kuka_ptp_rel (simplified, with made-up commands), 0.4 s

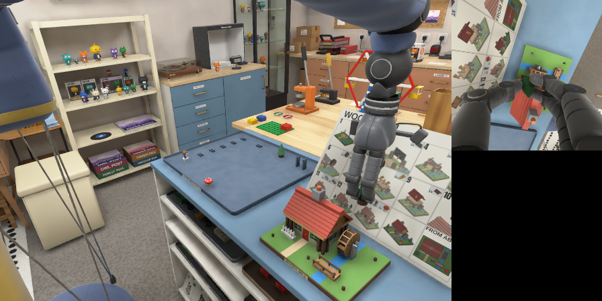R joints 96 87 -111 84 -78 1 -95, 537 -874 176, -5 0 -100, -100 -5 5, 12, tips 0 -19 176, 15 14 177, -15 17 178. Torso joints 855. Camera -47 -1036 544, 63 64 -43, 69 -72 -7

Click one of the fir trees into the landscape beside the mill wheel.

PTP_REL {A1 -6.78, A2 -1.74, A3 -1.93, A4 -7.34, A5 8.17, A6 3.10, A7 -5.99}
GRIP(0.0)
